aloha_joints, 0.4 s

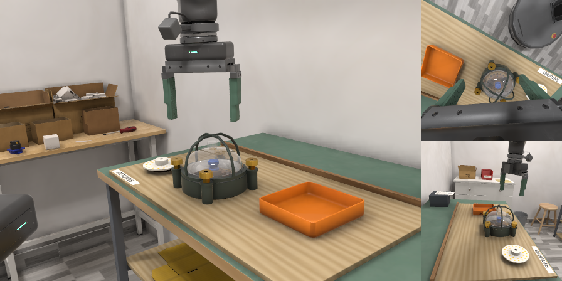R joints -15 30 83 0 67 123, 542 65 180, 0 0 -100, -95 31 1, 110. Torso joints 413. Camera 616 -608 298, -9 97 -24, 100 8 -5
[-0.265, 0.520, 1.455, 0.005, 1.168, 2.150, 1.00, 0.413]

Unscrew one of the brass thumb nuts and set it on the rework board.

[-0.271, 0.548, 1.488, 0.003, 1.104, 2.606, 0.66, 0.413]
